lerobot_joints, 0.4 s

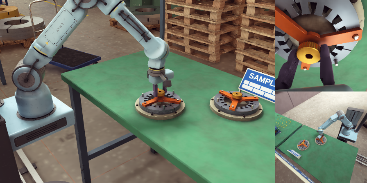R joints 35 36 -15 99 -1 53 -154, 431 -370 72, 1 0 -100, -99 11 -1, 39. Torso joints 498. Base. Camera -343 -1116 636, 59 66 -46, 74 -68 -2
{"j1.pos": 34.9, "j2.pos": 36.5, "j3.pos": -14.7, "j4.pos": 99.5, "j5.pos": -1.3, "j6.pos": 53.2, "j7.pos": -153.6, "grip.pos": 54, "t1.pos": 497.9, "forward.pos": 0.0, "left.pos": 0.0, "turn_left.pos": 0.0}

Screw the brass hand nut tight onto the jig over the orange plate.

{"j1.pos": 24.0, "j2.pos": 38.4, "j3.pos": -28.5, "j4.pos": 100.1, "j5.pos": 9.3, "j6.pos": 55.8, "j7.pos": -116.2, "grip.pos": 39, "t1.pos": 498.0, "forward.pos": 0.1, "left.pos": 0.0, "turn_left.pos": 0.0}
